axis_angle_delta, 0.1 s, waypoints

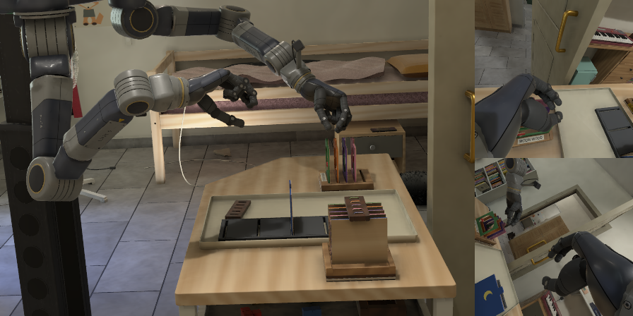R 515 -209 1112, 69 33 -64, 23 75 62, 36, tips 15 21 124, 24 72 126, 6 72 126, -10 40 66, -21 39 60. L 625 116 1008, 21 -69 -69, -92 -38 9, 8, tips 15 -35 124, 24 -58 125, 6 -59 125, -10 -40 64, -22 -40 58. Base. Camera 1021 -1679 1446, -32 91 -27, 95 32 -6

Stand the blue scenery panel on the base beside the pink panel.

right position: 0.0 0.0 0.0; rotation: -0.21 0.65 0.73 0.9; thumb: 0.0 0.0 0.0; index: 0.0 0.0 0.0; middle: 0.0 0.1 0.0; little: 0.1 0.0 0.0
left position: -2.2 -9.2 0.0; rotation: 0.03 -0.66 -0.75 3.7; gripper: 0.8; thumb: 0.0 0.0 0.0; index: 0.0 0.0 0.0; middle: 0.0 -0.1 0.0; ring: 0.0 0.0 0.1; little: 0.1 0.0 0.2
base: 0.0 0.1 0.0
